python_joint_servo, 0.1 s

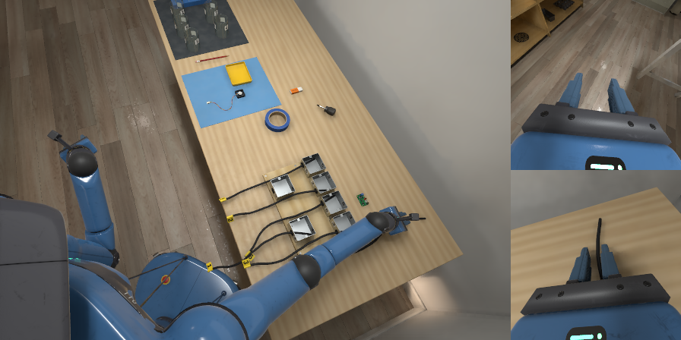R joints 35 43 44 -22 -35 -153, 681 -696 32, 53 -63 -57, -77 -64 0, 22. L joints 29 -5 141 -29 -87 -156, 377 506 162, 35 74 -57, 91 -42 0, 48. Torso joints 586. Base. Camera 172 -225 1048, 40 12 -91, 41 -91 6
right.servo_j([0.613, 0.755, 0.770, -0.380, -0.613, -2.675])
right.gripper.move(0.022)
left.servo_j([0.514, -0.085, 2.463, -0.499, -1.521, -2.724])
left.gripper.move(0.048)
torso.move(0.586)
base.move(0.000, 0.000, 0.000)

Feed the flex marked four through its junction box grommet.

right.servo_j([0.613, 0.762, 0.738, -0.393, -0.591, -2.659])
